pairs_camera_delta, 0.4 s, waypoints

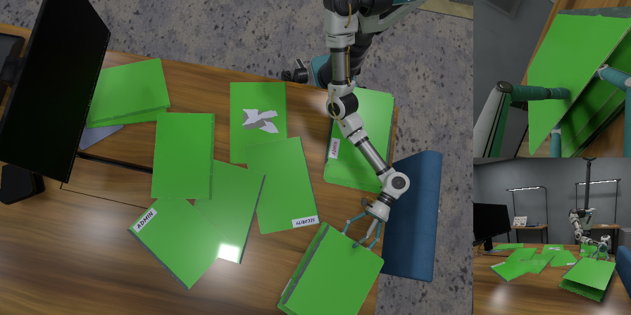R 429 340 1286, -52 85 4, 13 3 99, 61, tips 0 21 183, 34 29 200, -35 28 200. Base. Camera 1418, 1 -25 -97

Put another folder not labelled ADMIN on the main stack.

position x=-5 y=+8 z=+28 rotation rx=+1.2 ry=+0.7 rz=-0.3 grip=+1 thumb thumb_x=+0 thumb_y=+13 thumb_z=-9 index index_x=-1 index_y=-9 index_z=+0 middle middle_x=+0 middle_y=-9 middle_z=+0 | base forward=+0 left=+0 turn_left=+0.0
